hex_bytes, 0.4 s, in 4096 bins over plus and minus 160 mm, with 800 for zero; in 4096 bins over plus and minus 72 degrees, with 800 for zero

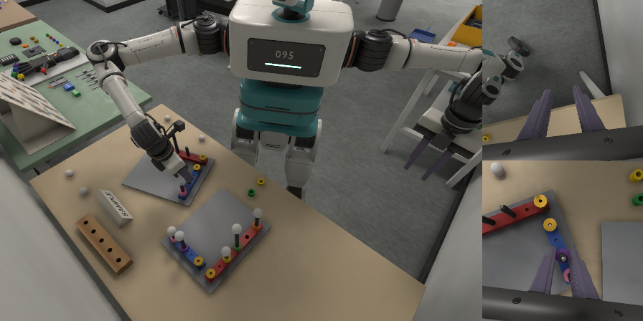R -180 733 536, 23 95 20, 64 0 -77, 23. L 477 576 442, 0 100 0, 66 0 -75, 37. Base. Camera 804, 0 77 63, 100 0 0

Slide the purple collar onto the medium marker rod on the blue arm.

7AB7F892F800800800D61800800800800800800B52800800800
